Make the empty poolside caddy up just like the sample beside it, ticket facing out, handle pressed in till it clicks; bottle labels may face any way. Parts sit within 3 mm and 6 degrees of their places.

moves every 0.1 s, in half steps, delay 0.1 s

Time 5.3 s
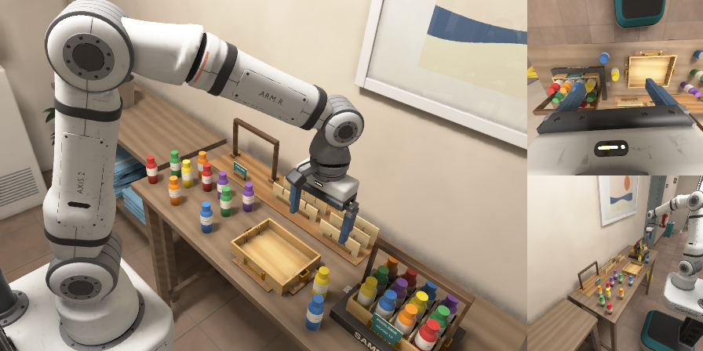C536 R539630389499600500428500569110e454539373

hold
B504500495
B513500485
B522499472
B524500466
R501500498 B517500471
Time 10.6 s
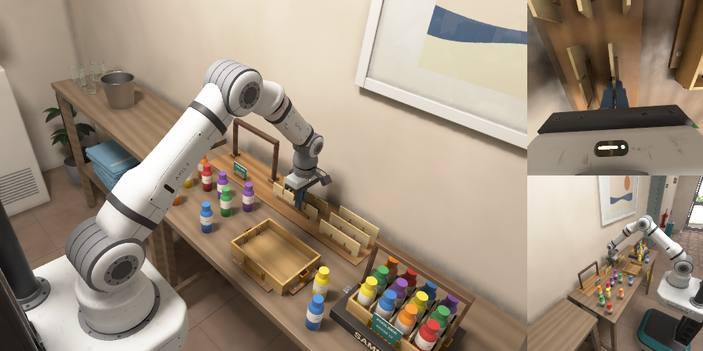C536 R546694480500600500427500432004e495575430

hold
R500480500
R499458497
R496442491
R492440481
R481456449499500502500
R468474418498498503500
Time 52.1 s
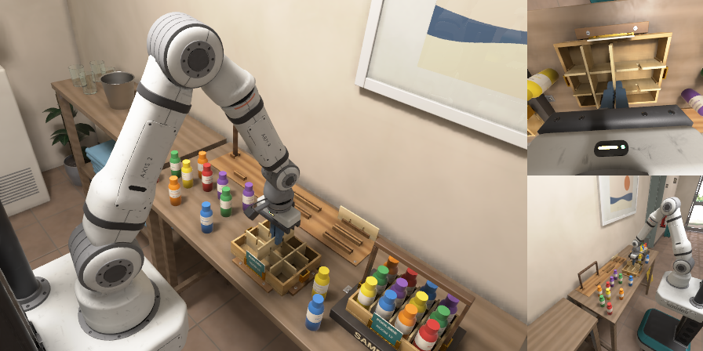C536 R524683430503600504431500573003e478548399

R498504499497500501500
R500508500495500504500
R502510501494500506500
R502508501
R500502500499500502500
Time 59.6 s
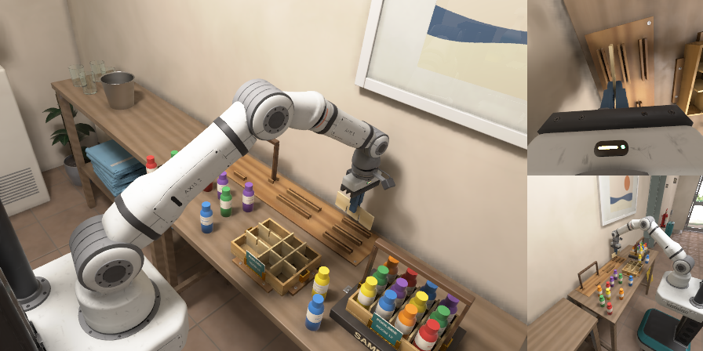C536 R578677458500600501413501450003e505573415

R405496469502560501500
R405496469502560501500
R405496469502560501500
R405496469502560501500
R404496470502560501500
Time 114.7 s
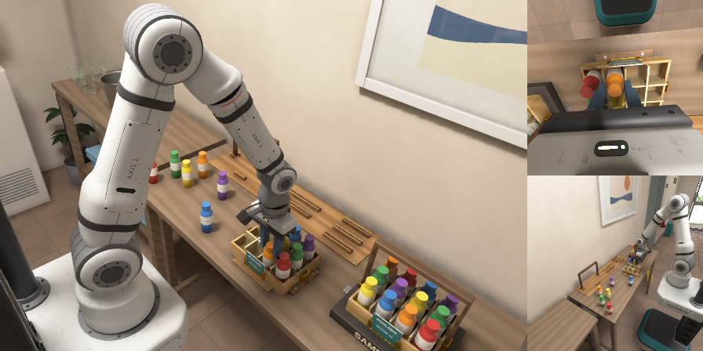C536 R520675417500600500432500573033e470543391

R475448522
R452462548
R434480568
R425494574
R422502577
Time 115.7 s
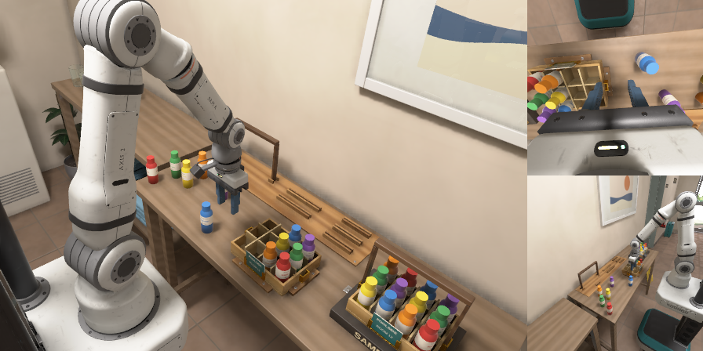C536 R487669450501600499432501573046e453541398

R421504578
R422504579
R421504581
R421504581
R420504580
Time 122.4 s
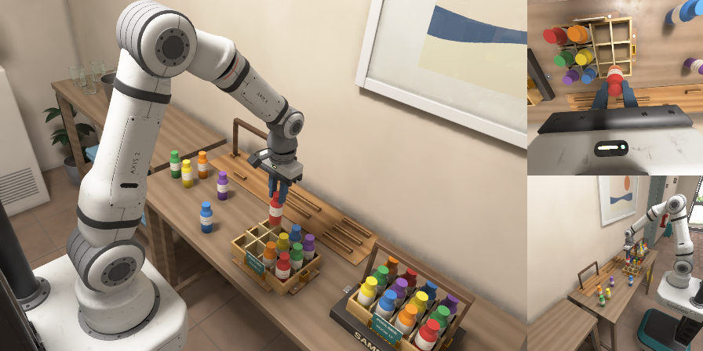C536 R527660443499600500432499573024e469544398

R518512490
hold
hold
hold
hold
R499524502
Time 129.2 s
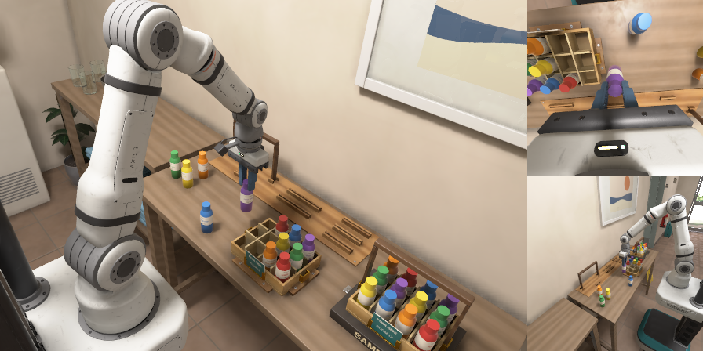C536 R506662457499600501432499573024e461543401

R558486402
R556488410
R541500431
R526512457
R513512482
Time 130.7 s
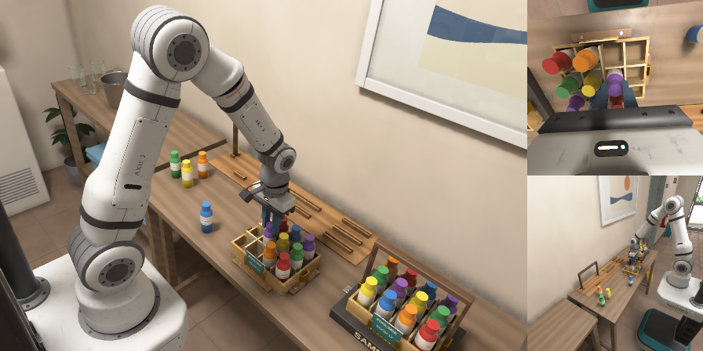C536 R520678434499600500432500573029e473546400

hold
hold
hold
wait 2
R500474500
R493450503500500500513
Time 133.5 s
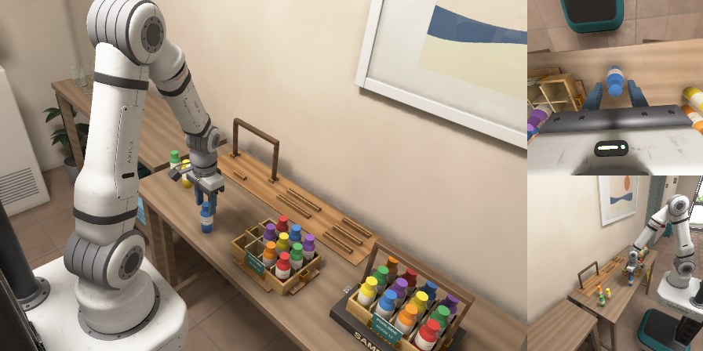C536 R475680456500600500432500573047e454544409

R498498499500500500473
R500500500
R500500500
hold
hold
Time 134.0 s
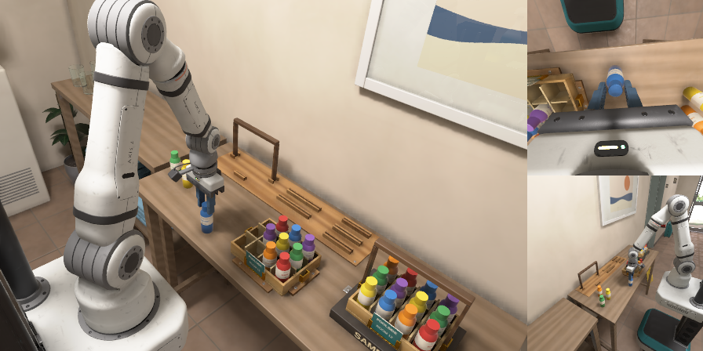C536 R475680456500600500432500573025e454544409

hold
hold
R500500500500500500494
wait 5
R501476498
R509452493
R530438474
R555440454
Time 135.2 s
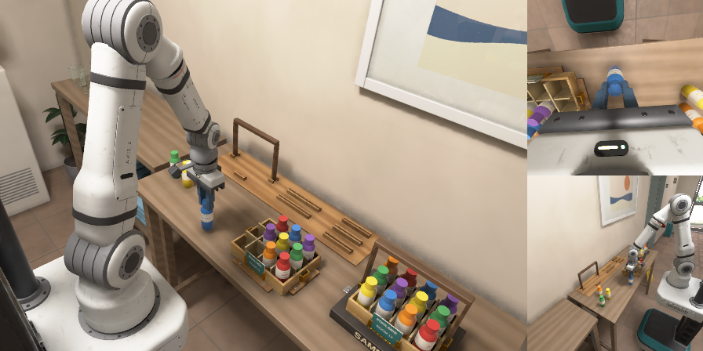C536 R476673455500600500432500573024e452541401

R576454438
R583466431
R585474427
R587476429
R587476429
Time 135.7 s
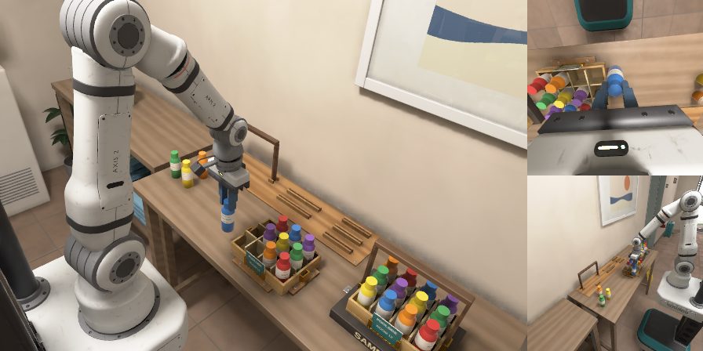C536 R498662437499600500432499573024e452539389

R579478433
R559492449
R538506467
R520510486
hold
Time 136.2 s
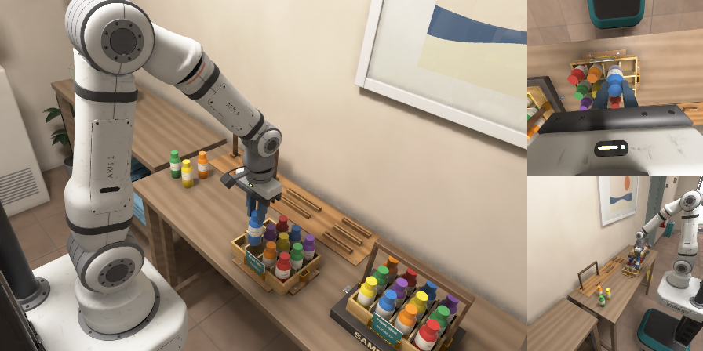C536 R511661426499600500432499573024e456539387

hold
hold
R500524500
R500550500
R502568501
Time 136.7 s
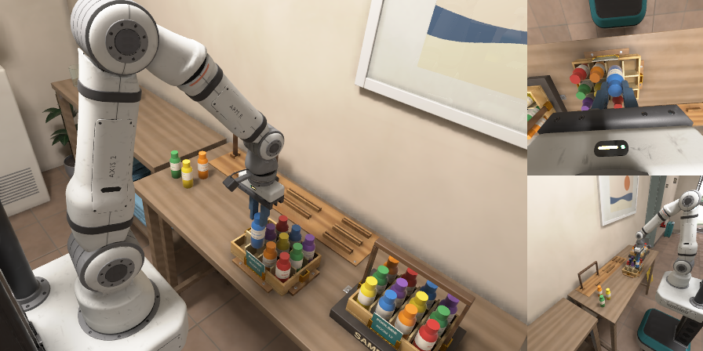C536 R511664425499600500432500573024e459540389

R500566500
R498552499
R500532500501500498510
R500514500501500498509
hold
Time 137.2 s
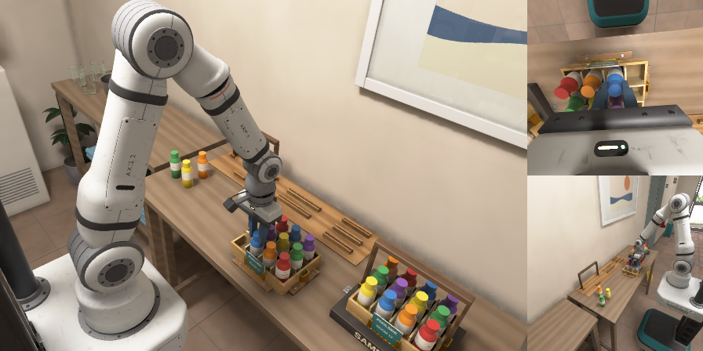C536 R511678426500600500432500573034e467543395

hold
hold
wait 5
R500474500
R497452505500500500513
R482448534
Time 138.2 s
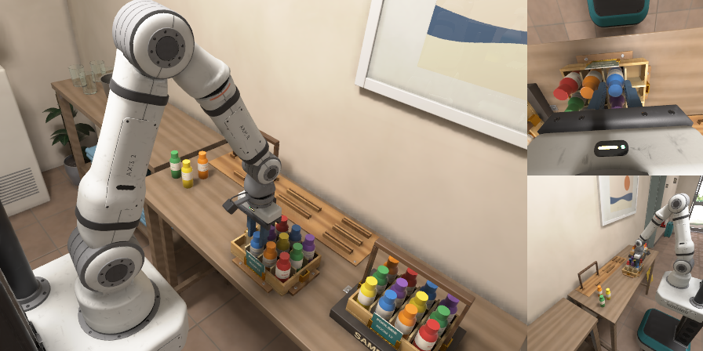C536 R511673426500600500432500573033e464541392

R466464568
R458484594
R451498601499500502500
R449504605
R448506606
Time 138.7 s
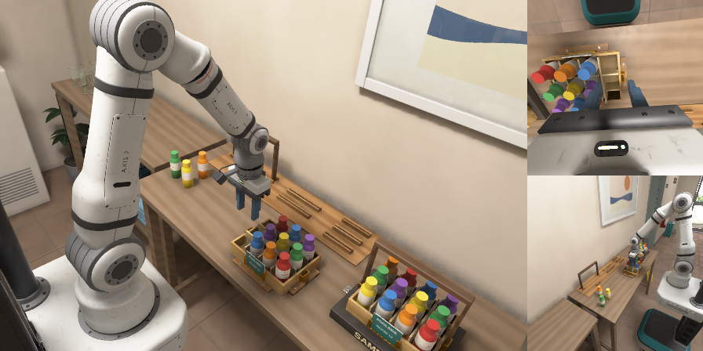C536 R502668445500600499432501573046e460542400

R449504605
R449504605
R449506605
R449506605
R449506605
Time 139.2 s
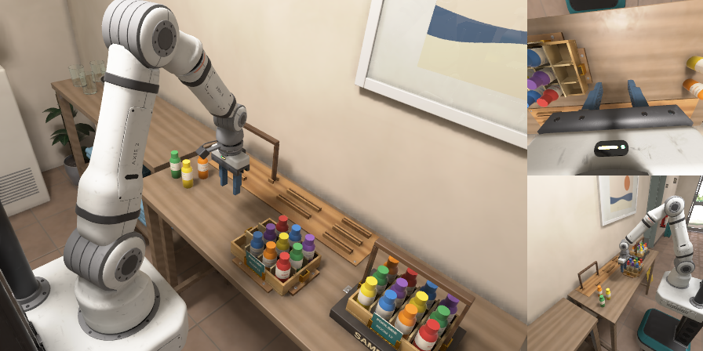C536 R489669472500600499432501573046e458547415

R449504605
R449504605
R449504605
R450506603
R452506604
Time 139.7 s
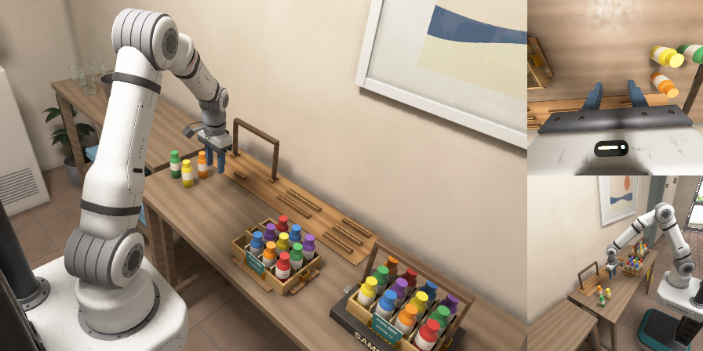C536 R476670500500600499432501573046e455556432

R451504601
R454504596
R462502575
R474502552
R487500525
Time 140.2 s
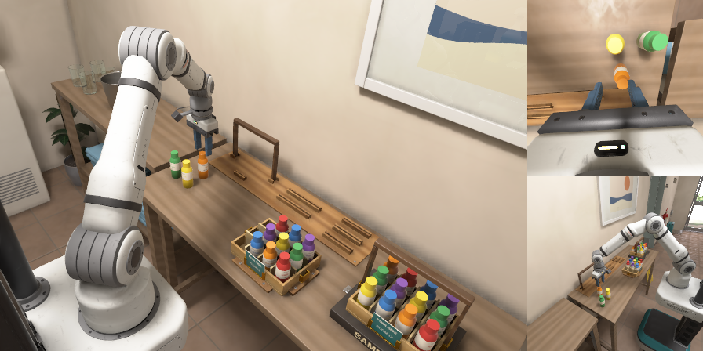C536 R465672523500600499432501573046e451566445

R497500510
R500500500502500501500
hold
hold
R503516495
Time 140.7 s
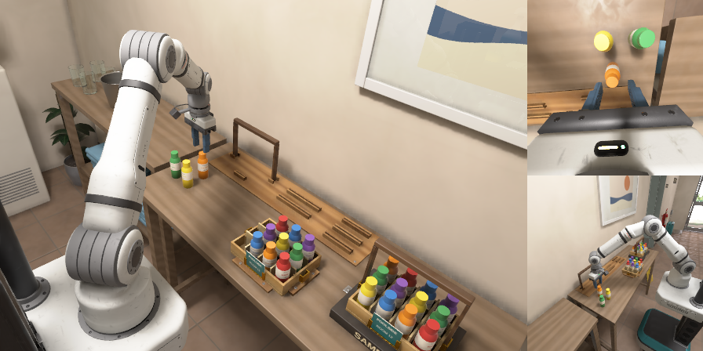C536 R464672525500600500432500573046e451567446

R506530490
R505538491
R502534497
R498522499
R500508500
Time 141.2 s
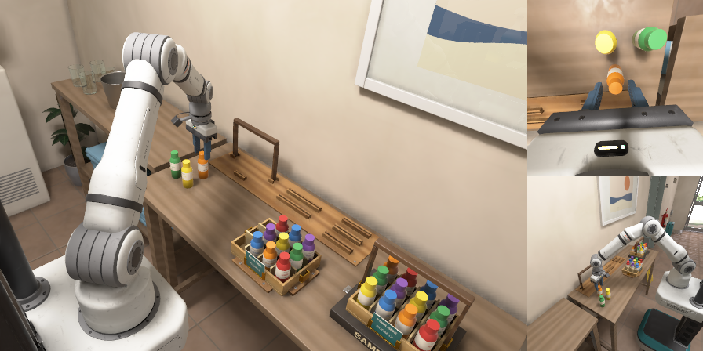C536 R465680524500600500432500573046e451569448

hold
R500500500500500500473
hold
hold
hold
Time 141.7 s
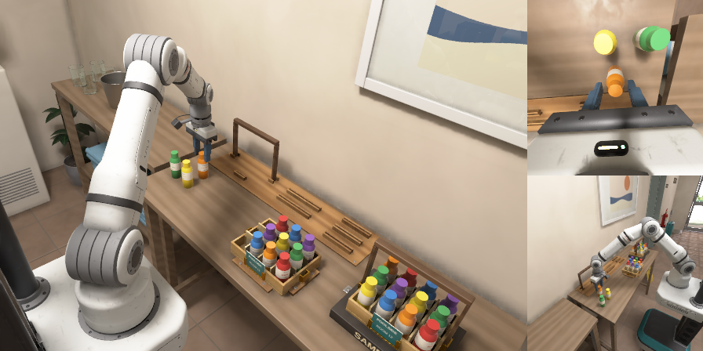C536 R465680524500600500432500573037e451569448

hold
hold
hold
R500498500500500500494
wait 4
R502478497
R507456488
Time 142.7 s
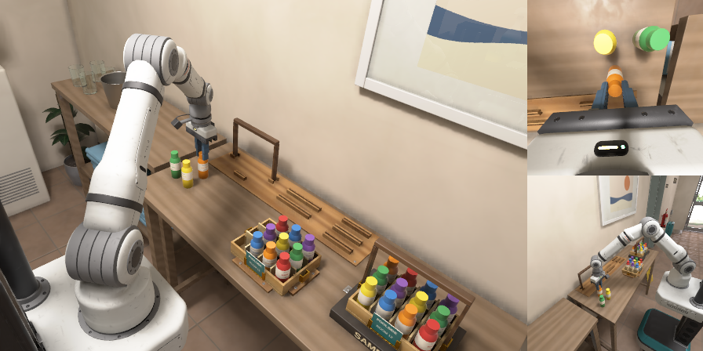C536 R465679524500600500432500573024e451569447

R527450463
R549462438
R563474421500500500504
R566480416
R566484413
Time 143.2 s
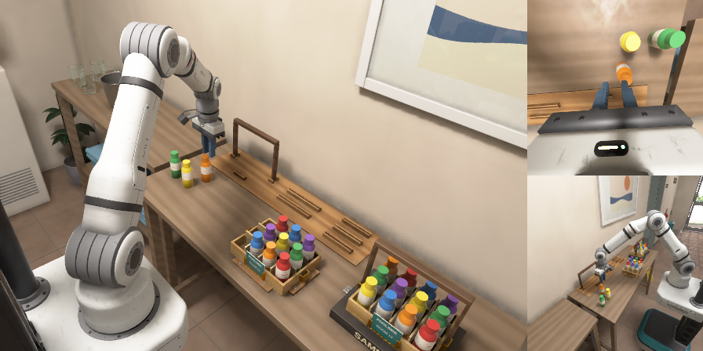C536 R477669508500600500432499573019e456558434

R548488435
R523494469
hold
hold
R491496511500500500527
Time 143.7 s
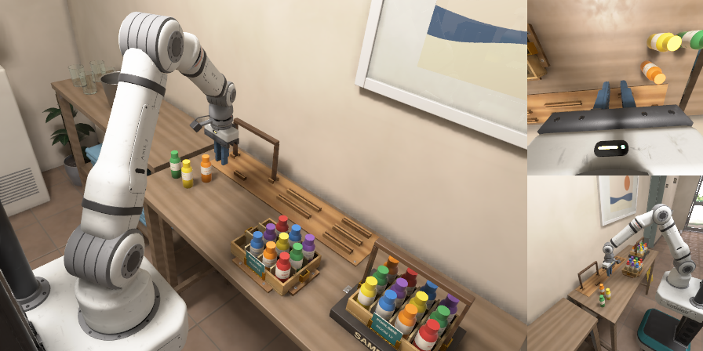C536 R483668500500600500432500573019e458555429

R478494524
R463502543
R452514557
R449520565
R451520562
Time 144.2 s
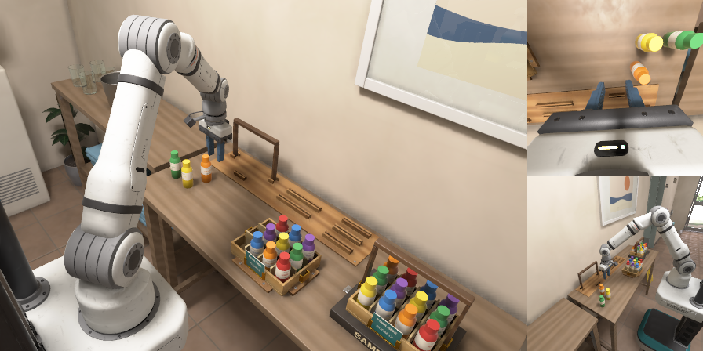C536 R474669512500600500432500573046e454559436

R462514545500500500500
R473510530
R486504515
hold
hold
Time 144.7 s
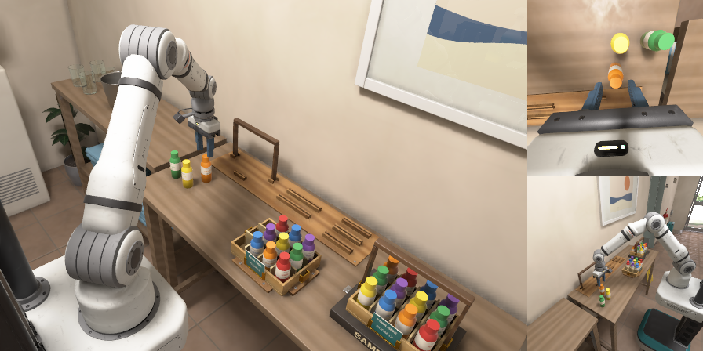C536 R468672519500600500431500573046e452564442

hold
hold
R502518501
R502534501
R502540501
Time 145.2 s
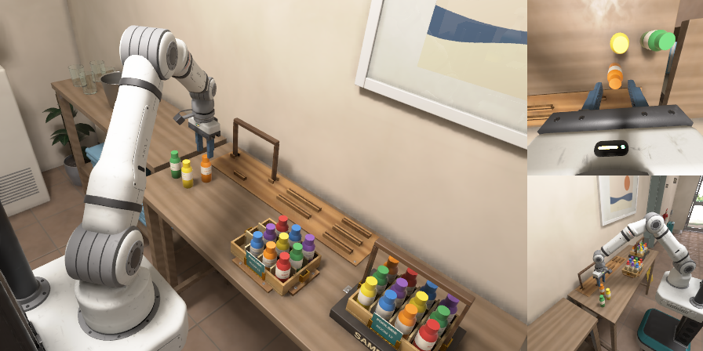C536 R468676519500600500432500573046e453565443

R500532500
R501518498
R500506500
hold
R498500499500500500473
hold
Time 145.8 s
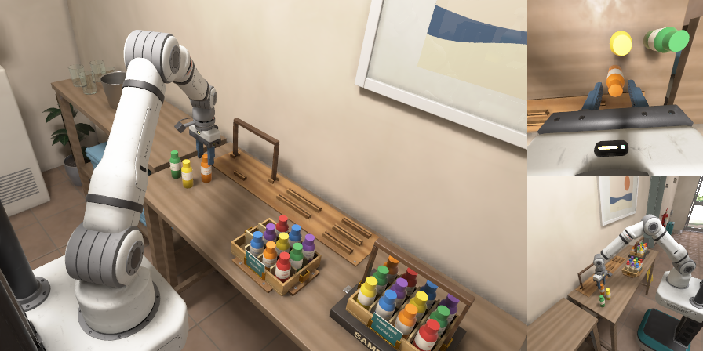C536 R468680519500600500432500573046e453567445

R500498500
hold
hold
R500500500
hold
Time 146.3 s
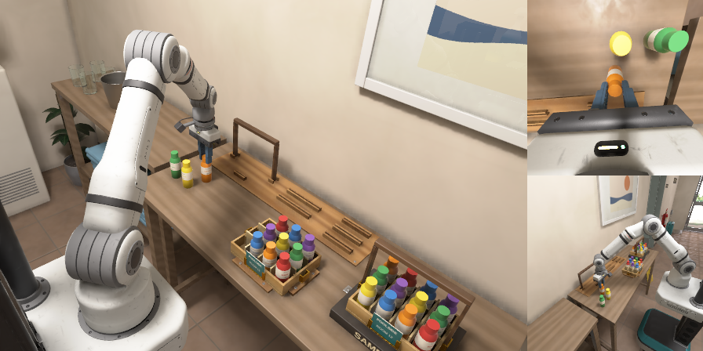C536 R468680519500600500432500573024e453567445

R500500500500500500494
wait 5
R502476497
R510454487
R531448460
R553462431
R566472416
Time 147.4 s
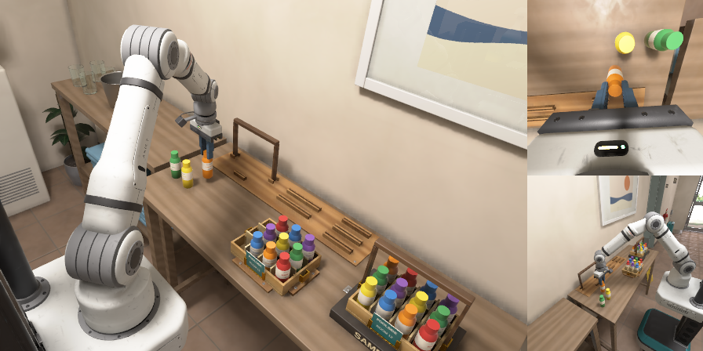C536 R472672514500600500431500573024e455560437

R569478411
R571482409
R571482409
R571482409
R571482409
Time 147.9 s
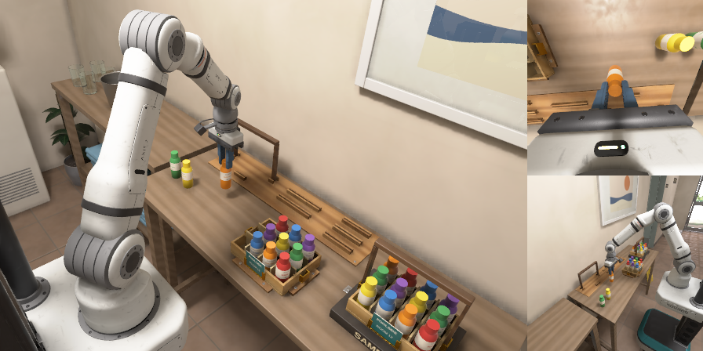C536 R490667490499600500432499573024e461551421

R571482409
R569480411
R569480411
R569482411
R569482411498500499500
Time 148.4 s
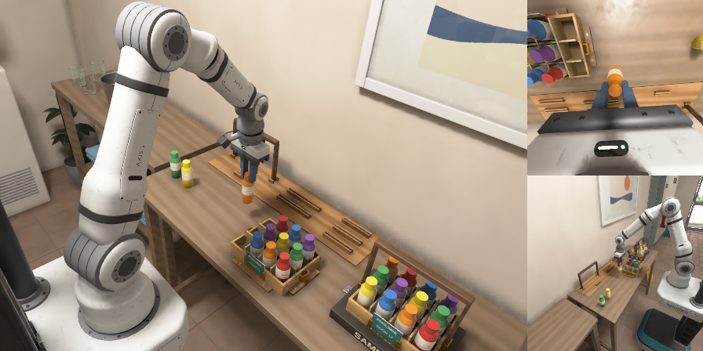C536 R508662467499600501432499573024e464546407

R565484418
R549496438
R531510460
R515512483
R505504496
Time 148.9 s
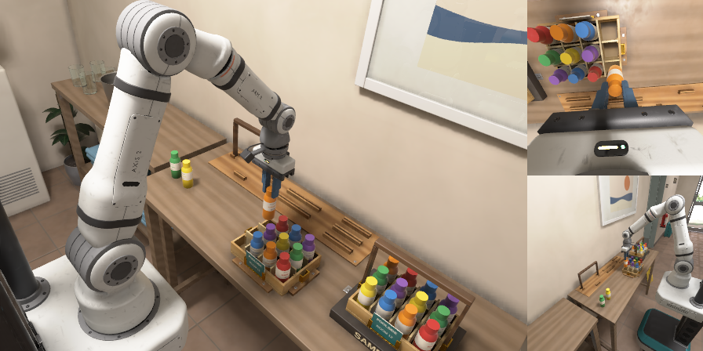C536 R520661451499600500432500573024e467545401

hold
hold
hold
hold
R500524500
R500550500
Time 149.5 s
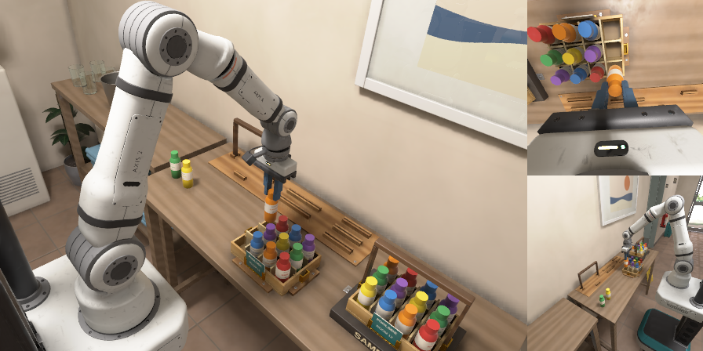C536 R521661451500600500432500573024e468545402

R500568500
R500566500
R498550499
R498532499500500500510
R499514497
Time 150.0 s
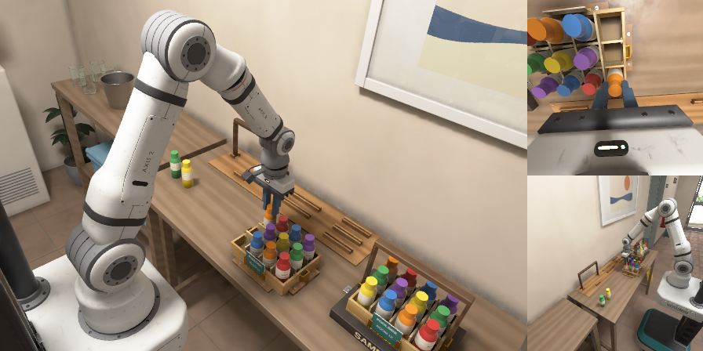C536 R521677451500600500432500573024e475550408

hold
R500500500
hold
hold
hold
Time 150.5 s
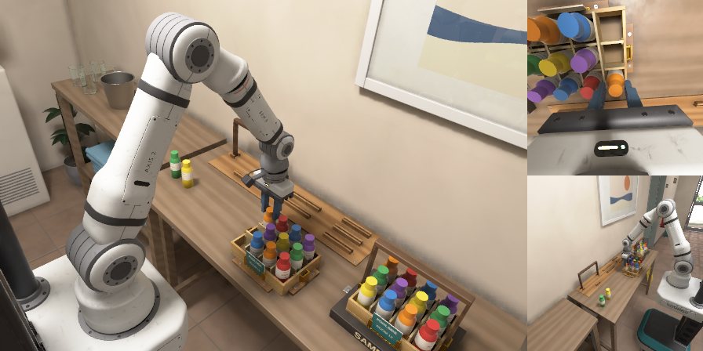C536 R521678451500600500432500573034e475550409

R500474500
R495452504500500500513
R471448525
R445464549
R426482570
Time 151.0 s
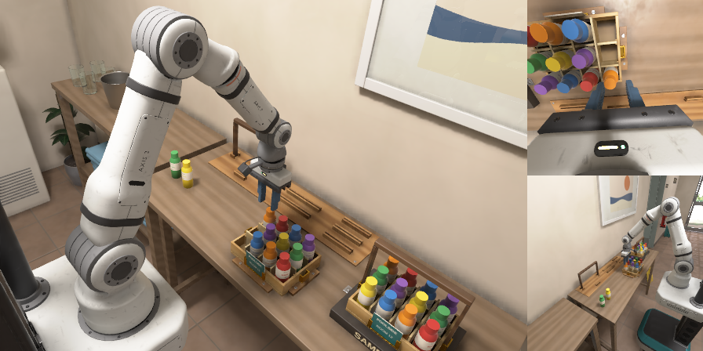C536 R515669456500600500432500573047e469547407

R418496575500500500500
R416502578
R416504578
R414506577
R414506577
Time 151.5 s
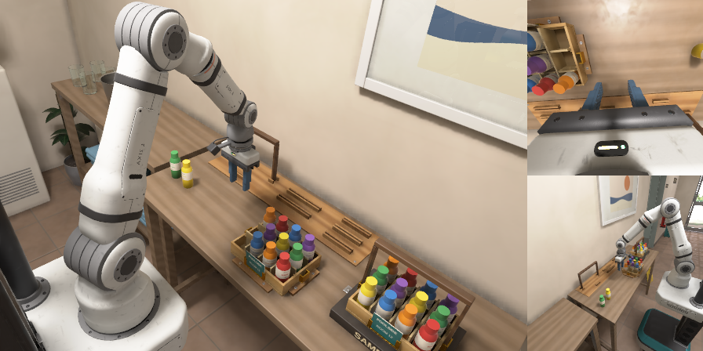C536 R494669475500600499432501573047e461548415

R415504580
R416504578
R414504577
R414504577
R414504577
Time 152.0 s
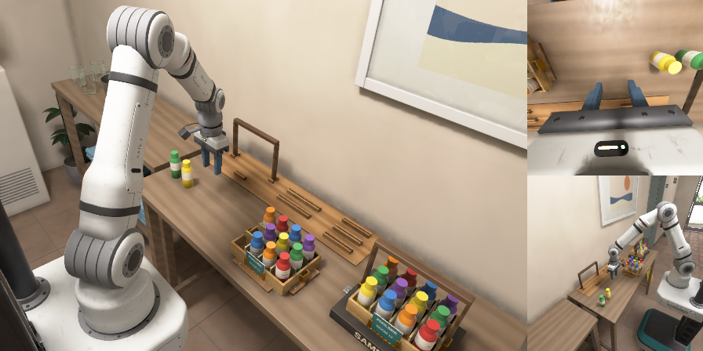C536 R470670498501600499432501573047e453552427

R415506575
R414504577
R416504578502500501500
R417504576
R423504570
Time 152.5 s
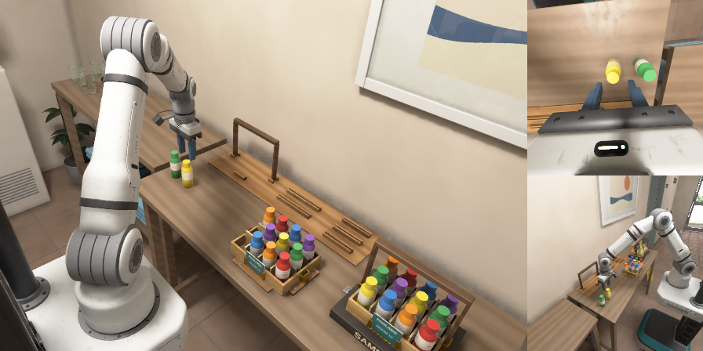C536 R450671516501600499432501573047e444560440

R438502556
R459502538
R480500518
R492500505
hold
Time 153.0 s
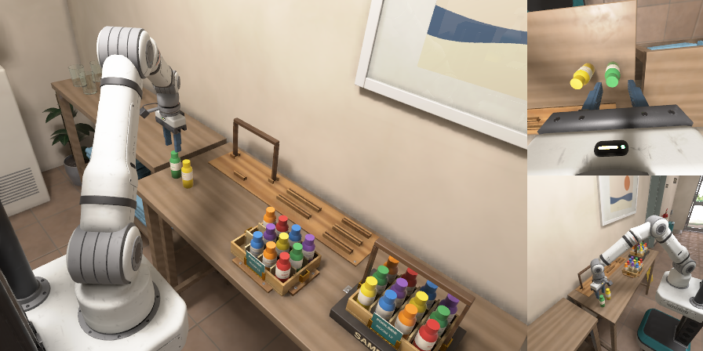C536 R440672525500600500432500573047e439565445

R500500500
R500502500
R504514493
R507528488
R505536491
R502536497
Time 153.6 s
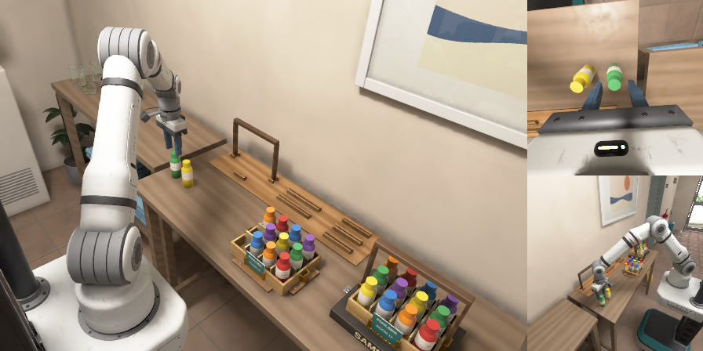C536 R441677523500600500432500573047e440566446

R500522500
hold
hold
R498500499500500500473
hold
hold
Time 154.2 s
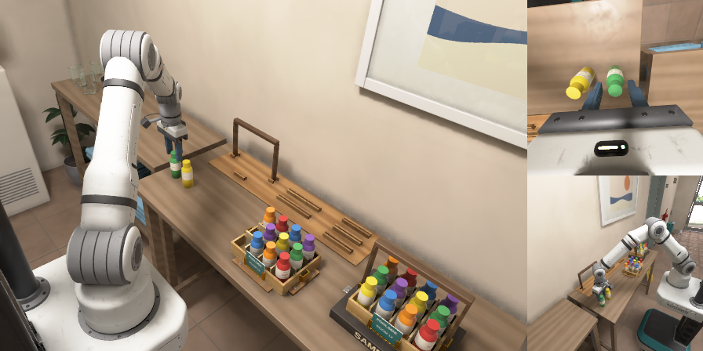C536 R441680523500600500432500573047e440568447

hold
hold
hold
hold
hold
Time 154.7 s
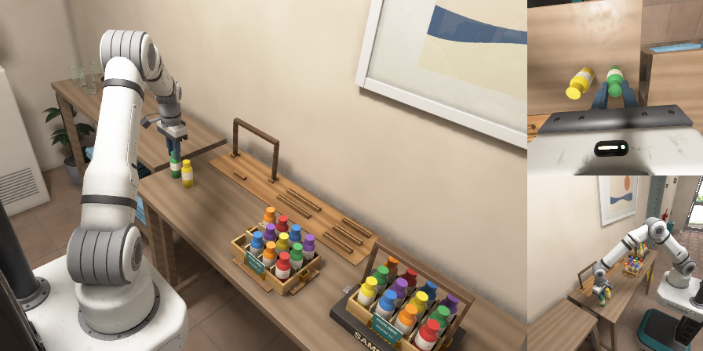C536 R441680523500600500432500573024e440568447

hold
R500498500500500500494
hold
hold
hold
R500500500
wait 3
R500474500
R501444498
R501412498
R505394496
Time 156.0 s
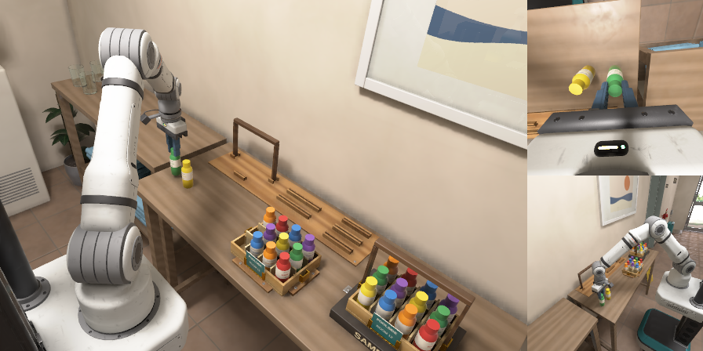C536 R441672523500600500432500573024e440564443

R515392483
R531402463
R552434440
R569470423
R576498415
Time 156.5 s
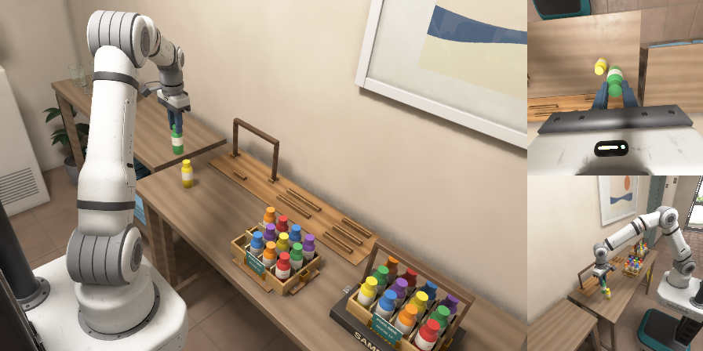C536 R449650514500600500432500573024e444552428

R577508413
R576514412
R577514413
R578514412
R578514412
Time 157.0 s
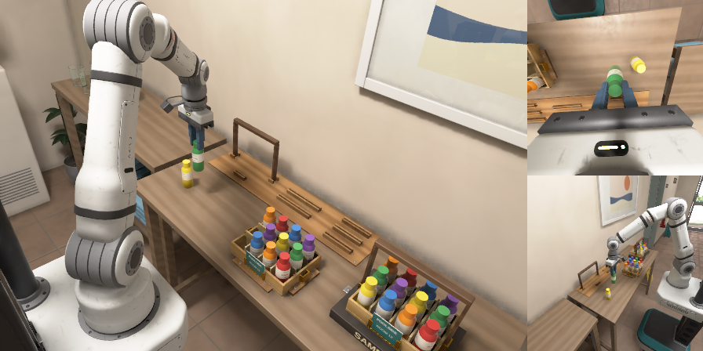C536 R469653491500600500432500573024e450545413

R576516412
R577514413
R577514413
R578514412
R577514413
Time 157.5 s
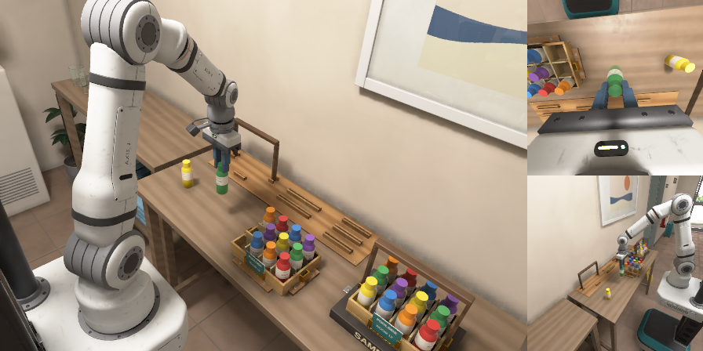C536 R489657468499600500432499573024e454542402

R577514413
R576514415
R573514418
R558510434
R541508455
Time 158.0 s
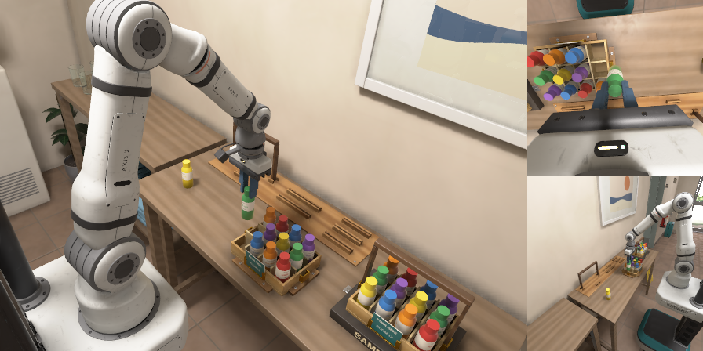C536 R508660447499600501432499573024e460541396

R521504477
hold
hold
hold
hold
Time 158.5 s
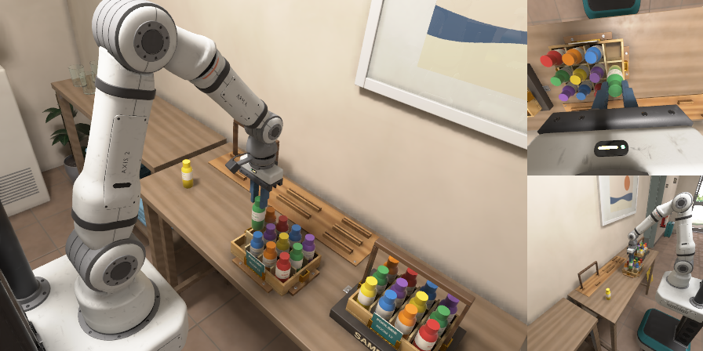C536 R512661442500600500432500573024e461541395

R502524501
R502550501
R502568501
R500566500
R499550497
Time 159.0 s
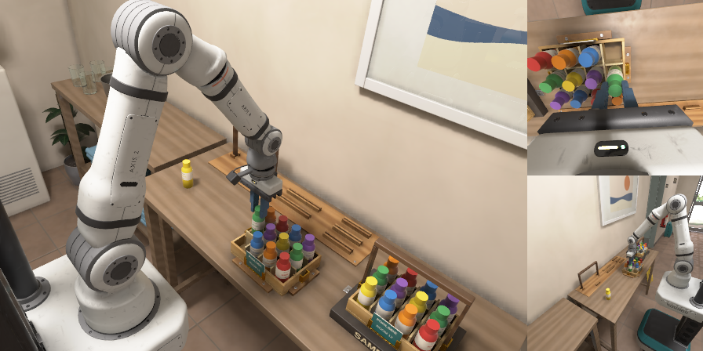C536 R512673442500600500432500573024e467545401

R500532500501500498510
R500514500
hold
hold
hold
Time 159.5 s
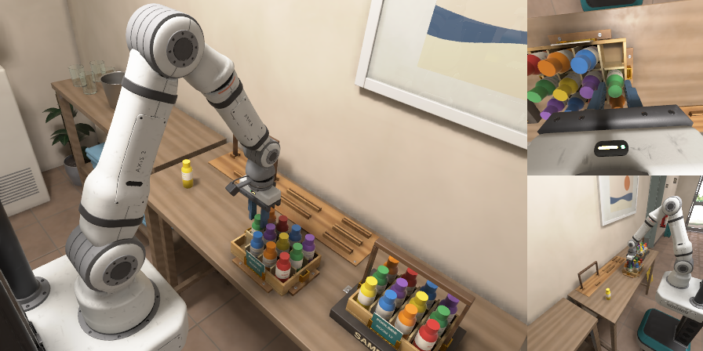C536 R512678442500600500432500573034e470546403

hold
R500476500
R495454504500500500513
R477450523
R457462549
R442480570
